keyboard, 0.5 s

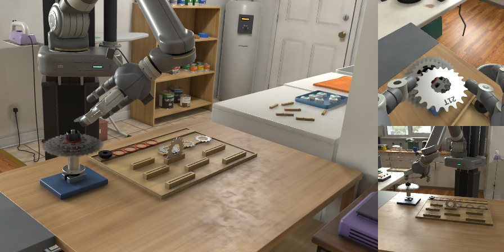R -226 336 1030, -75 66 -4, -1 6 100, 84, tips 0 -55 176, 30 94 176, 0 52 178, -30 94 176. Base. Camera 529, 2 32 95, 100 -7 0

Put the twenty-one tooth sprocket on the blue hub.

> a33 f24 s26 i1 q12 j19 x15
